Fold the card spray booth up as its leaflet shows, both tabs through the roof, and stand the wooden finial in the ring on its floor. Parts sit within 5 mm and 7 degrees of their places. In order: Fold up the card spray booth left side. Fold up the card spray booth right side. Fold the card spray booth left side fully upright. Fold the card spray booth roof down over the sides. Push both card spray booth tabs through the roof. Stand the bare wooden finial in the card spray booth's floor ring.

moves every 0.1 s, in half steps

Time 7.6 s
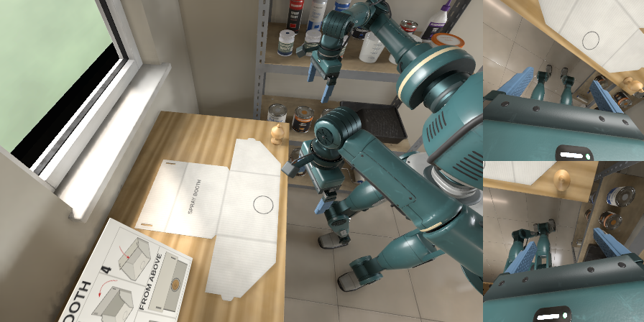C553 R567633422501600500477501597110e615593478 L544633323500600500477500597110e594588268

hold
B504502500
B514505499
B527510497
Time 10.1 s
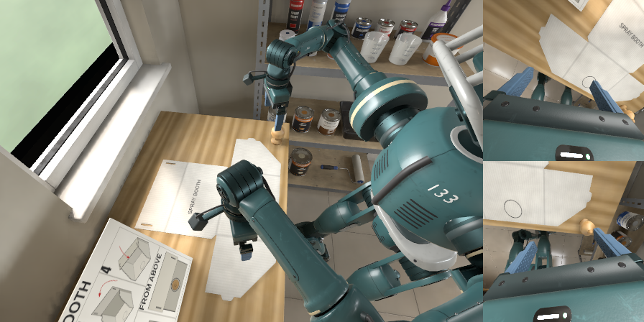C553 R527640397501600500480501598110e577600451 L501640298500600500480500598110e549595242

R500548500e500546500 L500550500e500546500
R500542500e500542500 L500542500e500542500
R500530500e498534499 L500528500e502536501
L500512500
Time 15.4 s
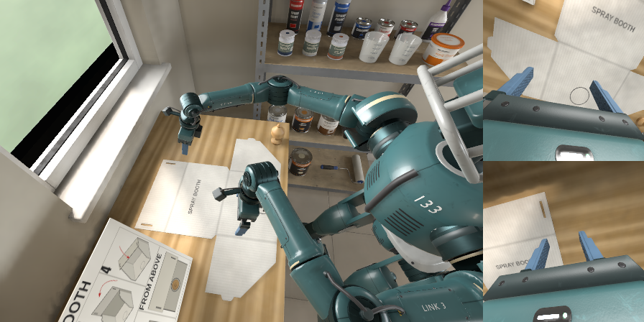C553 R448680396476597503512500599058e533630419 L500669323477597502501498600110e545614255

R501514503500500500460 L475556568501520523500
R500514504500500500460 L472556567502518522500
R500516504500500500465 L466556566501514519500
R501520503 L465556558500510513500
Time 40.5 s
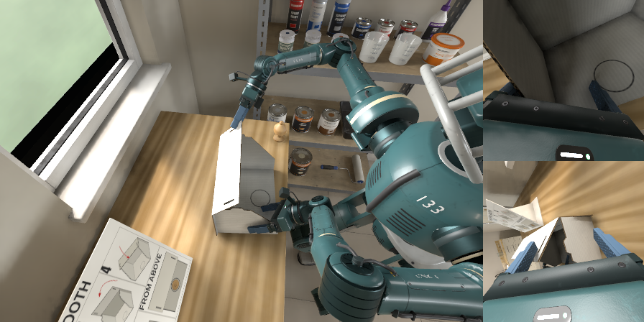C553 R496648392455569443509567573109e589616454 L514689328420558511542542581107e545609265

R537540485e530492502
R512518495
hold
hold
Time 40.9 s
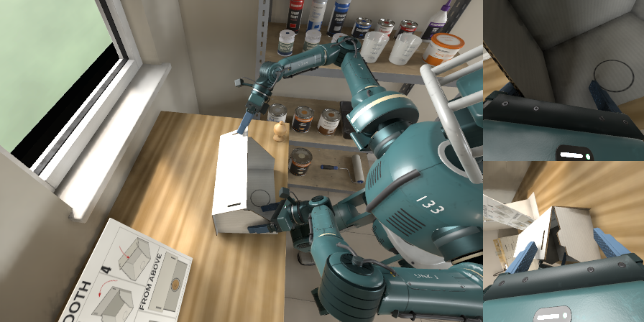C553 R501652390456569442508567574109e593614454 L514689328420558511542542581106e545609265

R497512471501494498500
R493518444500490500500 L502546496486500493500
R491524435501488498500
R491524439503490499500 L502546496488500494500
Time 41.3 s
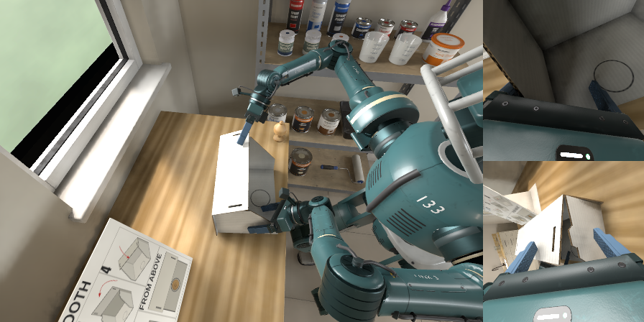C553 R500654381459568440504567574110e586617454 L514689327420559512542541581106e545609265

R494524461503492499500
R497520480
R497516494
R496512498501498498500
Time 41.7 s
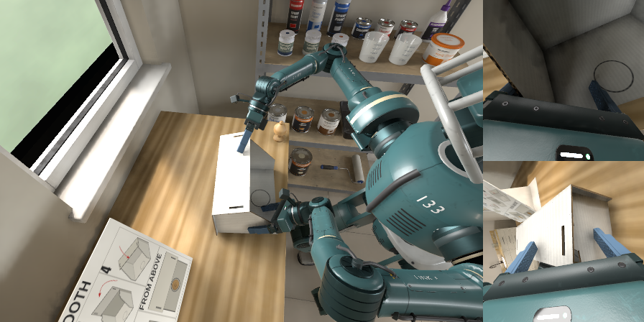C553 R500657375461569439502567574110e582620453 L514689327420558512541540582106e545609264

hold
hold
R496508500
R496508498 L502544496481502493500
hold
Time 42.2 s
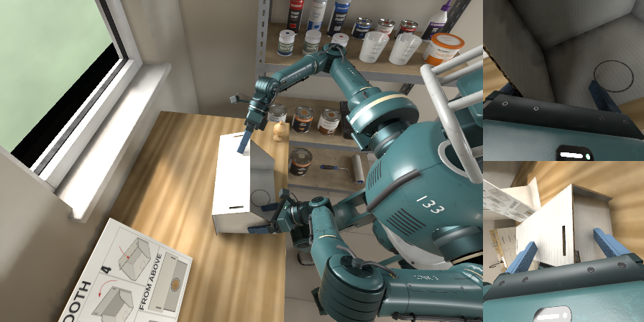C553 R500657374461569439502567574110e581620453 L514689327420558512542540582107e545609264

hold
R496508500
hold
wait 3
R495514502
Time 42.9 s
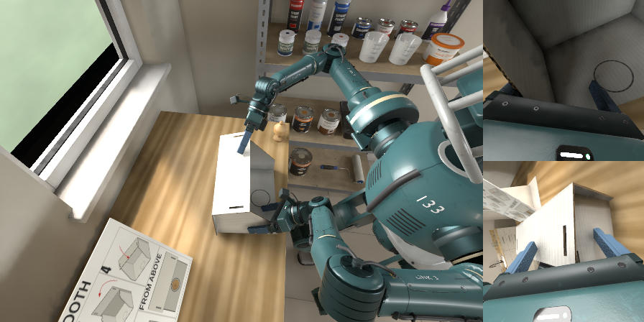C553 R500657374461569439502567574110e581620453 L514689328420558512542540582106e545609264

R495518502
R496520503
R495518504
R495516504
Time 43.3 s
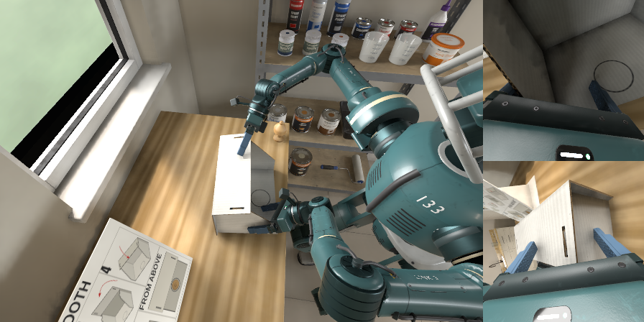C553 R500659374461569438501567574110e581620453 L514689328420558512542540582107e545609264

hold
hold
R495516504
R495522504
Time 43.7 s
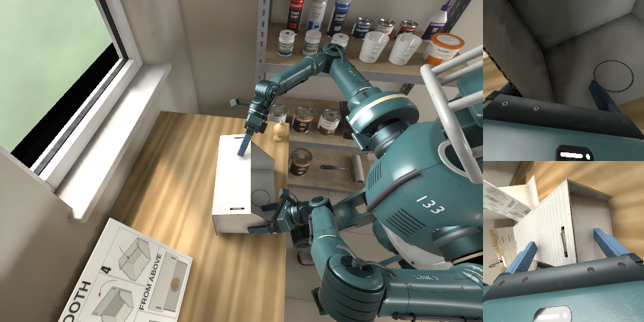C553 R500660374461569438501567574110e581620453 L514689328420558512542540582107e545609264

R495526504
R494528503
R494528503
R495534504
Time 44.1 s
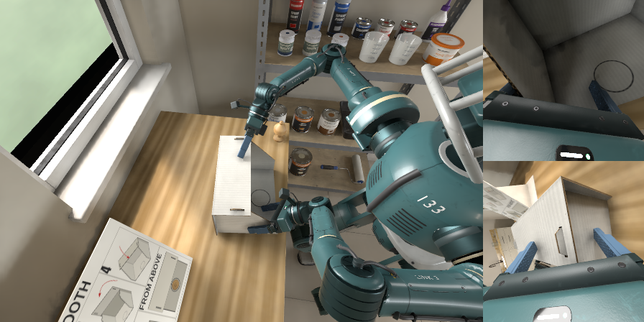C553 R500662374461568438501568574110e581620453 L514689328420558512542540582107e545609265

R495536504
R495530504
R495514504
R495496504
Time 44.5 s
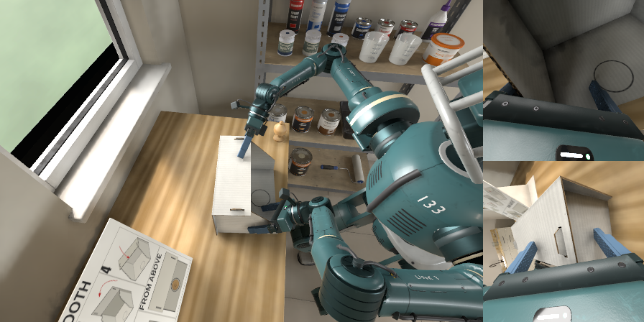C553 R500662374461568438501568574110e581620453 L514689328420558512542540582107e545609265

R494492503
hold
hold
hold
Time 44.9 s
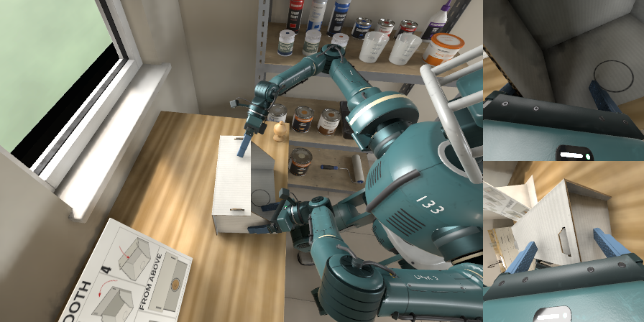C553 R500661374462569439501567575109e581621453 L514689328420558512542540582107e545609265

R496504503
R496502507500500500495 L501540494
R498498530 L499520493
R496488555 L498498490482500495497
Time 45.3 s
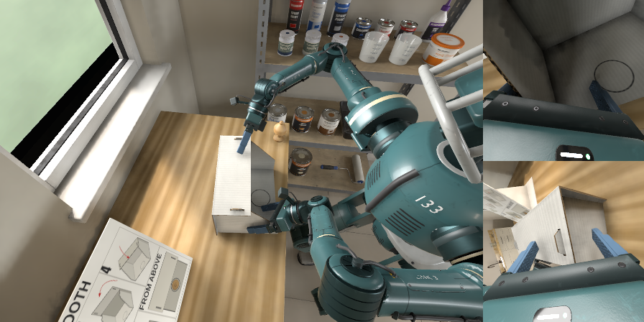C553 R500660379462569439502567575104e583619453 L513689327421560511543541581110e545608264

R499458558508502502500 L504482479484500496496
R499426545515504506500 L509466471489500499500
R495412522519506507500 L526452480499492497500
R486412506520506508500 L543446491506484492500
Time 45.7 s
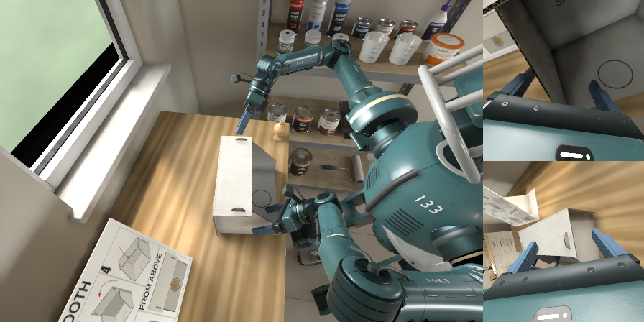C553 R499644386456574448501558582104e587617454 L518681323422563507541541582105e547602261

R464422490520504506500 L554444497512480490500
R442434481520506506500 L554444497515478490500
R425446474519506507500e375538455 L554446497515478490500
R424458474519506507500e389520449 L547444496512480490500
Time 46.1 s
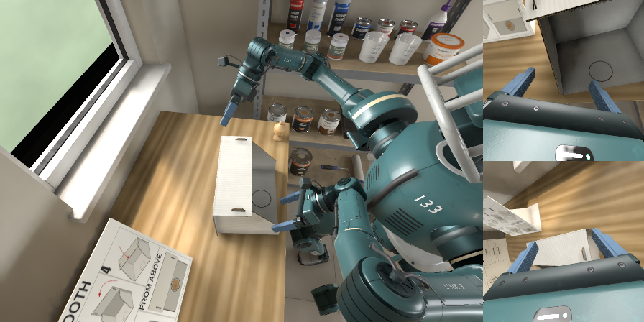C553 R486630382451578461502545589104e565625448 L530668323427568502530530591105e549595259

R453476482e432506462 L513440484507488495500
R483494493 L476436469
R498502499502500501500 L460434463
R500504500 L458432464
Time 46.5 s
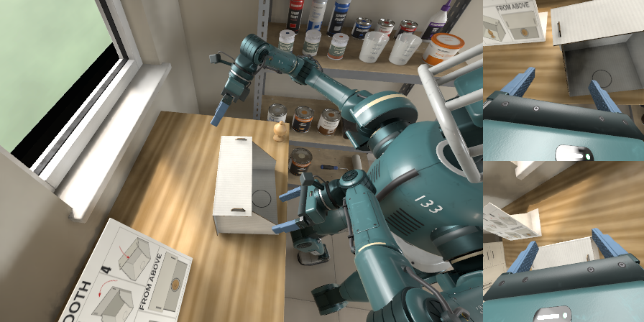C553 R482628381450579465502542591104e556626443 L525654316428569501527527592105e554588249

L457432466
L458432464
L458432464
L460438468
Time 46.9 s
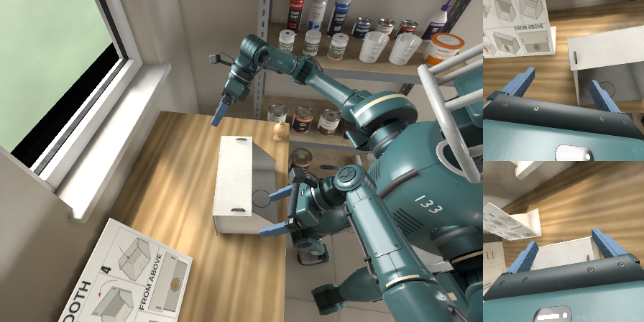C553 R482628381450579465502542591104e556626443 L516638308428569501527527592105e561583236

L475464478
L490488493500500500500
hold
hold
hold
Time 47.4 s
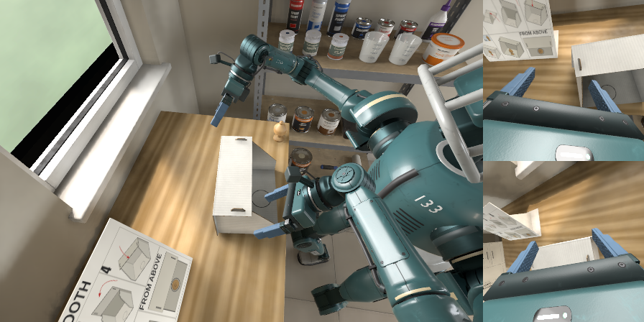C553 R482628381450579465502542591104e556626443 L514635307428569501527527592105e563583233

hold
R500502500 L502500501
L504500500
hold
L500500500
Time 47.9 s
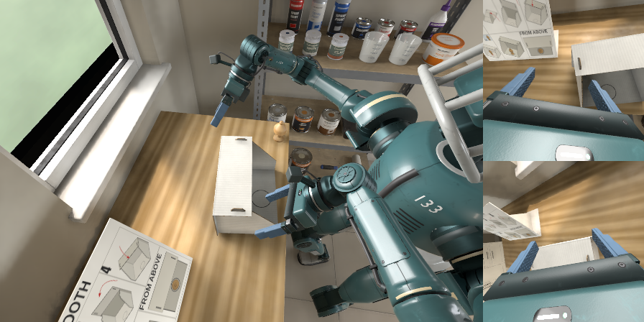C553 R482628381450579465502542591104e556626443 L514635307428569501527527592105e563582233

hold
hold
B498502497
B491508488
R501500498 B483517475
